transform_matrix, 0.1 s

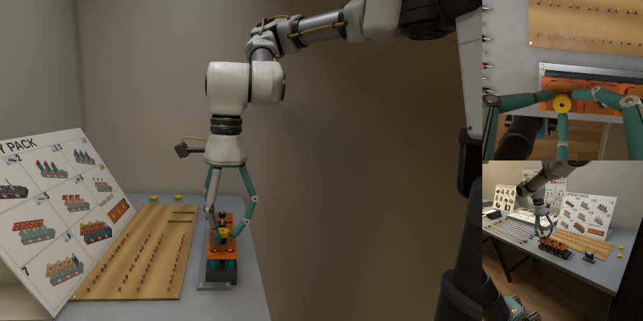R 397 -190 95, 0 0 -100, -41 -91 0, 31, tips 0 -22 199, 19 11 199, -19 11 199. Base. Camera 405 304 351, -8 -98 -21, -100 7 5
matrix: 0.910 -0.414 -0.004 0.397 -0.414 -0.910 -0.003 -0.190 -0.002 0.004 -1.000 0.095; gripper: 0.031; thumb: 0.000 -0.022 0.199; index: 0.019 0.011 0.199; middle: -0.019 0.011 0.199
base: 0.000 0.000 0.000

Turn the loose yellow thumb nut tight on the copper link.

matrix: 0.908 -0.419 -0.004 0.397 -0.419 -0.908 -0.002 -0.190 -0.003 0.004 -1.000 0.095; gripper: 0.024; thumb: 0.000 -0.018 0.199; index: 0.015 0.009 0.199; middle: -0.016 0.009 0.199
